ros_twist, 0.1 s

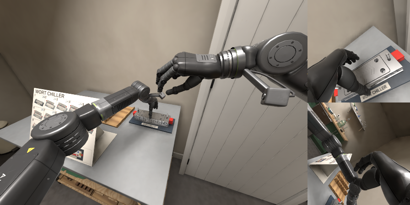R 480 -31 359, 38 55 -74, -9 82 56, 14, tips 15 32 124, 24 61 126, 6 61 125, -10 40 66, -21 39 60. L 735 9 88, -1 -5 -100, -94 33 -1, 89, tips 15 6 125, 21 -99 126, 4 -99 125, -12 -99 122, -28 -99 105. Base. Head 1 18. Camera 207 0 480, 85 1 -52, 1 -100 0

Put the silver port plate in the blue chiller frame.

right_twist: {linear: {x: 0.000, y: 0.000, z: 0.000}, angular: {x: 0.00, y: 0.00, z: 0.00}}
right_gripper: {position: 0.014}
right_thumb: {thumb_x: 0.000, thumb_y: 0.000, thumb_z: 0.000}
right_index: {index_x: 0.000, index_y: 0.000, index_z: 0.000}
right_middle: {middle_x: 0.000, middle_y: 0.000, middle_z: 0.000}
right_ring: {ring_x: 0.000, ring_y: 0.000, ring_z: 0.000}
right_little: {little_x: 0.000, little_y: 0.000, little_z: 0.000}
left_twist: {linear: {x: 0.000, y: 0.004, z: 0.235}, angular: {x: 0.00, y: 0.00, z: 0.00}}
left_gripper: {position: 0.090}
left_thumb: {thumb_x: 0.000, thumb_y: 0.000, thumb_z: 0.000}
left_index: {index_x: 0.000, index_y: 0.000, index_z: 0.000}
left_middle: {middle_x: 0.000, middle_y: 0.000, middle_z: 0.000}
left_ring: {ring_x: 0.000, ring_y: 0.000, ring_z: 0.000}
left_little: {little_x: 0.000, little_y: 0.000, little_z: 0.000}
cmd_vel: {linear: {x: 0.000, y: 0.000}, angular: {z: 0.00}}
head: {pan: 0.00, tilt: 0.00}
